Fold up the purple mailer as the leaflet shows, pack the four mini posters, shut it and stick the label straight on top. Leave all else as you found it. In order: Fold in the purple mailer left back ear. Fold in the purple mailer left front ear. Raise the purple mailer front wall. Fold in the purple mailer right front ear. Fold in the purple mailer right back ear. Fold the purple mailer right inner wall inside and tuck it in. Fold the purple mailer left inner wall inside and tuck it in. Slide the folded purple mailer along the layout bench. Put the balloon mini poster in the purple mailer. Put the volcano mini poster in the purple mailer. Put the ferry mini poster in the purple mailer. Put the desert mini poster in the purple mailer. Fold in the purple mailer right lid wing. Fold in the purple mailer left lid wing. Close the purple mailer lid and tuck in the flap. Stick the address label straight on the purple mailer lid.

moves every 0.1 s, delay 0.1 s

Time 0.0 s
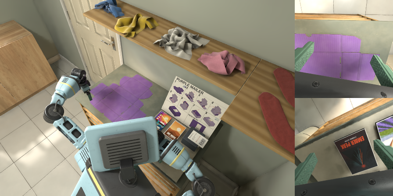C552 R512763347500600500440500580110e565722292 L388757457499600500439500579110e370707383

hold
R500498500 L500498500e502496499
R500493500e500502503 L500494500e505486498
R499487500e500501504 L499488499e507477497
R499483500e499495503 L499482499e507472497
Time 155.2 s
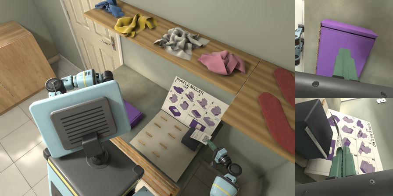C552 R597757366456513589490401509000e565753265 L439756447500600500566500575000e366697421

hold
hold
B500501500
B499505500
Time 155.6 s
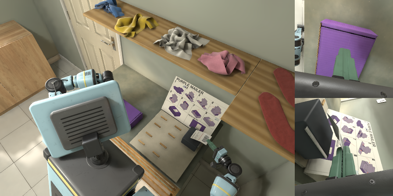C552 R597757366456512589490401509000e565753265 L439756447500600500566500575000e366697421

B498509500
B496513501
B495518501
B494522500
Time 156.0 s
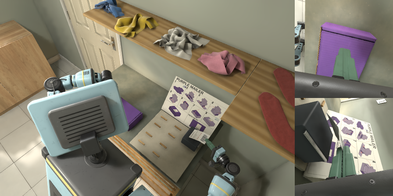C552 R593757368456512589490401509000e561753267 L435756449500600500566500575000e362696423

B494525500
B493528501
B492531501
B491533501
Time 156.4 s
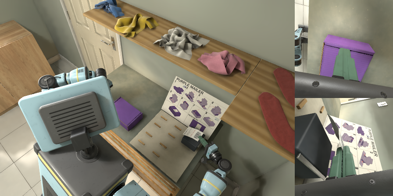C552 R583757373456512589490401509000e551753272 L425756454500600500566500575000e352696428

B491535501
B491536501
B490536501
B490537501
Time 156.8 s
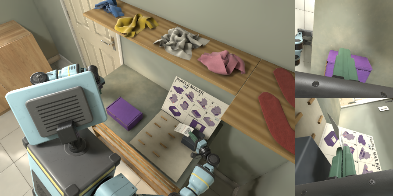C552 R568757381456512589490401509000e537753279 L410756461500600500566500575000e337696434

B491537501
B491535501
B491533501
B492531501
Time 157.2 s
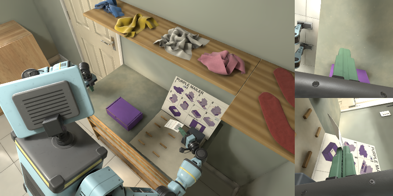C552 R553757389455512589490401509000e522753287 L394756468500600500565500576000e322696441

B493528501
B493525501
B494522501
B495518501
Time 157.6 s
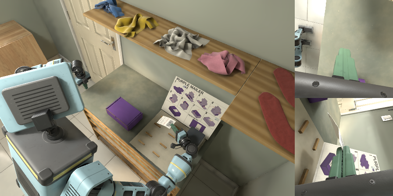C552 R541757395455512588490401509000e510753293 L382756474500600500565500576000e310697447

B496514500
B498510500
B499505500
hold
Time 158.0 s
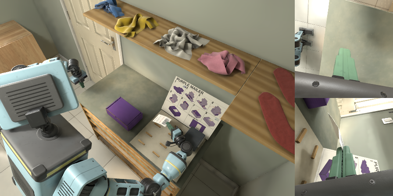C552 R535757398455512588490401509000e504753296 L376756477500600500565500576000e303697450

hold
hold
hold
hold
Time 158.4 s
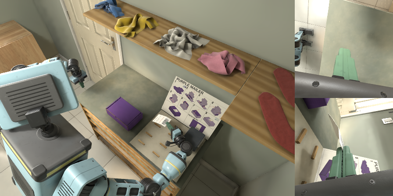C552 R535757398455512588490401509000e504753296 L376756476500600500565500576000e303696450

hold
L499499500
L498499501
L497498501
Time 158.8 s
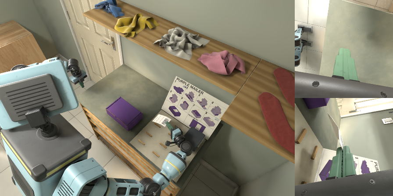C552 R535757398455512588490401509000e504753296 L376756477500600500565500576000e303696450

L495497501
L494496502500501500500e495497497
L492495502e493496496
L491494503501501500500e492495495
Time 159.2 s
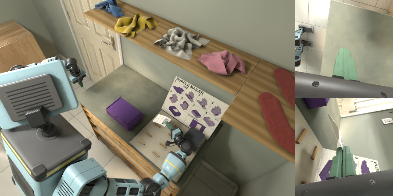C552 R535757398455512588490401509000e504753296 L373755477500600500566500576000e301696449

L490495503e491497495
L489494502500501499500e490496494
L488493502e490497494
L487493502500501499500e488498493
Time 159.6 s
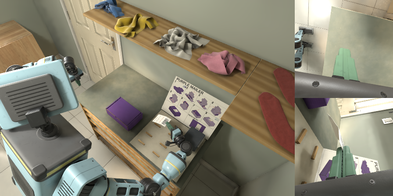C552 R535757398455512588490401509000e504753296 L369752478501600500567499575000e298694447

L486493502500501499500e488499493
L486493501500502498500e487499492
L485495500499502498500e488499492
L486494499499502498500e488501492
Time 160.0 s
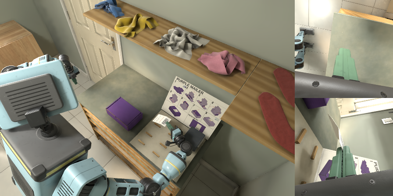C552 R535757398455512588490401509000e504753296 L363749479504600500568497573000e292694444

L486494499499503497500e486504491
L487495498499503496500e486505491
L488496497498503496500e488505492
L489497496498504496500e487506491
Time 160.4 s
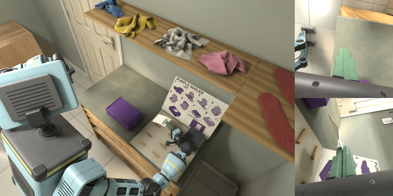C552 R535757398455512588490401509000e504753296 L357746479508600499571495571000e286695439

L491498495498505495500e488510492
L493499494498505494500e489511492
L495501493497505494500e490512493
L497501493497506494500e492513494
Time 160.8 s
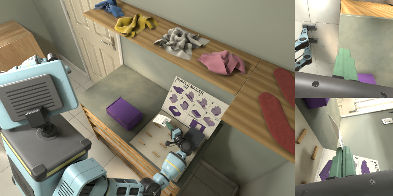C552 R535757398455512588490401509000e504753296 L352745476516599495575492566000e280699436

L499502493497506493500e493517495
L502504493497505492500e495520496
L504506494497504492500e496520497
Re500501501 L506508495496502493500e499522499
